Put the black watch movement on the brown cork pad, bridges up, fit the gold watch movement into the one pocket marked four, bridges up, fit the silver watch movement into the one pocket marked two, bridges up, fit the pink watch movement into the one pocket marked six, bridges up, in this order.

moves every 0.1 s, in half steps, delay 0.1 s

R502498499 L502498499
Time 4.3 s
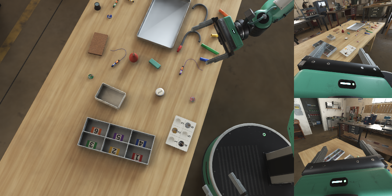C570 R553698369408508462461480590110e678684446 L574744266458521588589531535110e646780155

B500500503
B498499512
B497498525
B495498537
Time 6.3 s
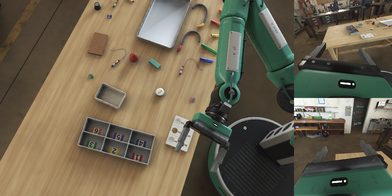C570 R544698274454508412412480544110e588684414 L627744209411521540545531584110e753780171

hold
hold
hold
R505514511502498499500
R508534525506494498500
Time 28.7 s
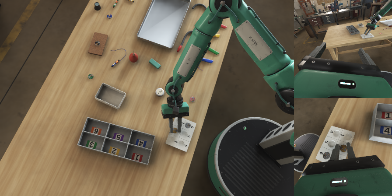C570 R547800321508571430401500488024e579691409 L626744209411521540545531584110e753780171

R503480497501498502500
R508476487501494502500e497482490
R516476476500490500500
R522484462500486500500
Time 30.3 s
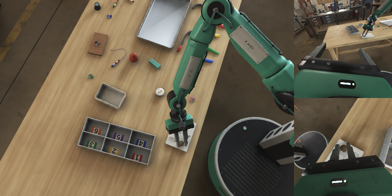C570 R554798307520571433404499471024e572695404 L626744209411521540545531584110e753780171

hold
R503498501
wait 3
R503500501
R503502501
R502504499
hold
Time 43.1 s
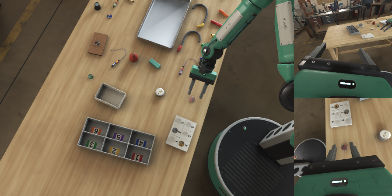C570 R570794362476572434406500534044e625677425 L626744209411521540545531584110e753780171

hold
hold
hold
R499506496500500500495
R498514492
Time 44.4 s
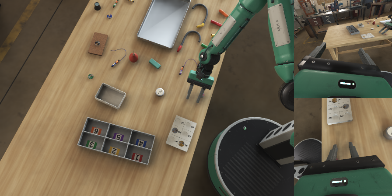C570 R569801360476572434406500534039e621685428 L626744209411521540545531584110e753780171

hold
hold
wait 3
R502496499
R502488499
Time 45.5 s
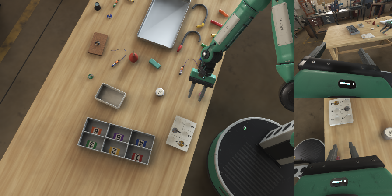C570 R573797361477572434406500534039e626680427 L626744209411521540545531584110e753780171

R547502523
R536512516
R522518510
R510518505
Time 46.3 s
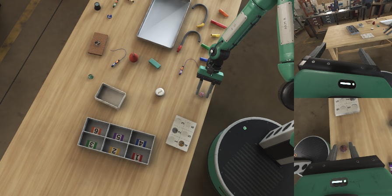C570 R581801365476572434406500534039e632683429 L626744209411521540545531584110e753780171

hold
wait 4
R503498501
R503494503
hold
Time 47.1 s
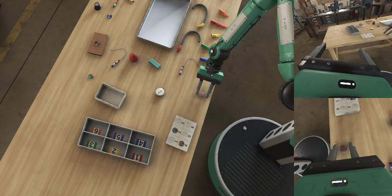C570 R581801365476572434406500534039e632683429 L626744209411521540545531584110e753780171

hold
R502498499
R502498499500500500495
hold
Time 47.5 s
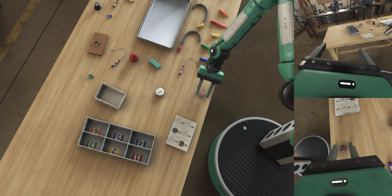C570 R581801366477572434406500534037e632682428 L626744209411521540545531584110e753780171

hold
R502498499500500500495
hold
R503498501500500500495
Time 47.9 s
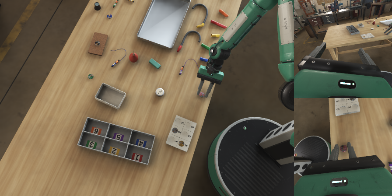C570 R581801365477572434406500534029e632682428 L626744209411521540545531584110e753780171

hold
R503500501500500500495
hold
R500498500500500500495
hold
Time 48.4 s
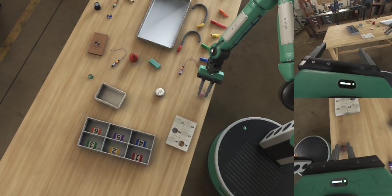C570 R581801366477572434406500533025e632682428 L626744209411521540545531584110e753780171

R502498499500500500504
hold
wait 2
R500496500
R500490500
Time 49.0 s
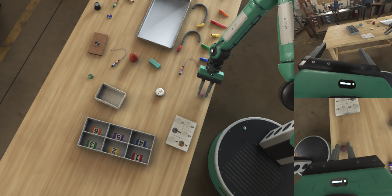C570 R581801366477572434406500533024e632682428 L626744209411521540545531584110e753780171

R502484499
R502478499500498500500e501478491
R501468496498496501500e498468486
R496458489499494503500
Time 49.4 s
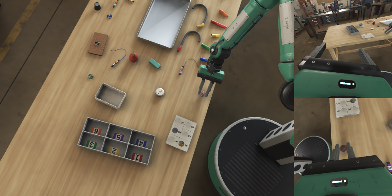C570 R581797365478572434405500533024e632677426 L626744209411521540545531584110e753780171

R486448469501488502500
R477444446500482500500
R468456424498478501500
R460472414498476501500
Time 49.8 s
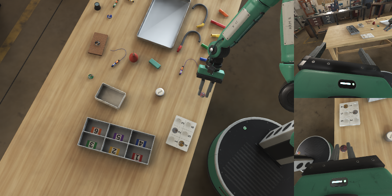C570 R577787357484572433403500523024e624669421 L626744209411521540545531584110e753780171

R456490407498474501500
R456504407498474501500
R459518414499476503500
R465530429501482502500
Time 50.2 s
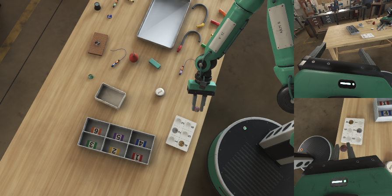C570 R567786337498572430400500504024e602673416 L626744209411521540545531584110e753780171

R478536450500488500500
R487538473498492501500
R496532487499494503500
R500524494501496502500
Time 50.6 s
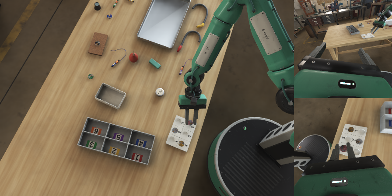C570 R563794328504571430400500494024e591683414 L626744209411521540545531584110e753780171

R501516497
R500512500
R501508502
R503506501
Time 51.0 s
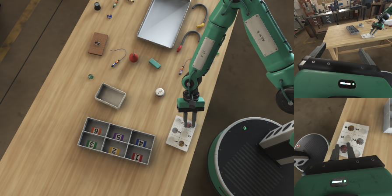C570 R562798327505572430400500493024e589685414 L626744209411521540545531584110e753780171

R503502501500498500500
hold
hold
hold
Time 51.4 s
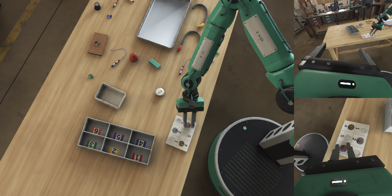C570 R562799328505572430400500492024e588686414 L626744209411521540545531584110e753780171

hold
R502498499
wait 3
R502500499
hold
R502502499
R503502501
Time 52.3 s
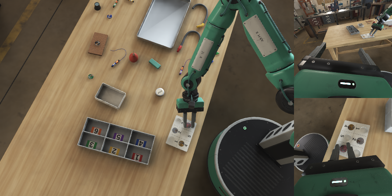C570 R562799327505572430400500492024e588686414 L626744209411521540545531584110e753780171

R503502501
R502502499
R502502499
hold
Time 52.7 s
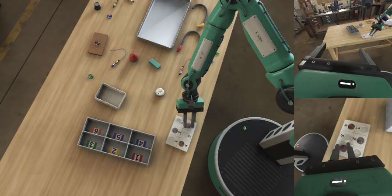C570 R562800327505572430400500492024e588687414 L626744209411521540545531584110e753780171

hold
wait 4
R503498501500500500510
R503498501500500500508
hold
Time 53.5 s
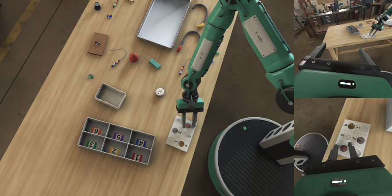C570 R562800327505572430400500492032e588687414 L626744209411521540545531584110e753780171

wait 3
R502490499e499490496
R502482499500500500528e503482497
R500474500e508478498
R497466503500502500500e514474498
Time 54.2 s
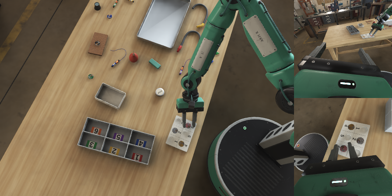C570 R562798327505572430400500492045e588684413 L626744209411521540545531584110e753780171

R489452505498504501500e522462497
R484440509498504501500
R476434512498504501500
R474434512498504501500
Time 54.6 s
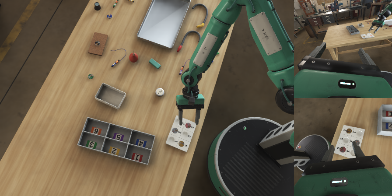C570 R559787329503571430400500495060e594675413 L626744209411521540545531584110e753780171

R476446510
R482458508498502501500
R487470506
R491476505
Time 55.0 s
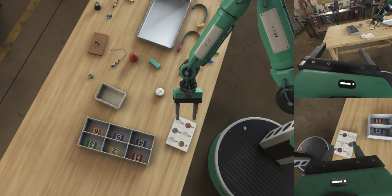C570 R555778330502571429400500497060e598670412 L626744209411521540545531584110e753780171

hold
R500494500
hold
R503498501
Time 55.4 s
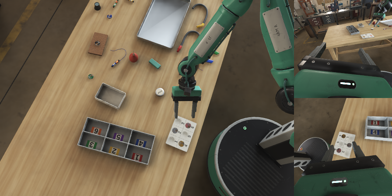C570 R553775331502570429400500497060e600668412 L626744209411521540545531584110e753780171

hold
hold
hold
hold
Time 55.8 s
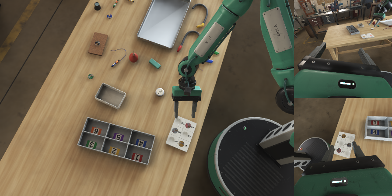C570 R553775331502570429400500497060e600668412 L626744209411521540545531584110e753780171

hold
hold
hold
hold
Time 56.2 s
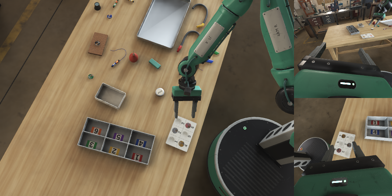C570 R553775331502570429400500497060e600668412 L626744209411521540545531584110e753780171

done
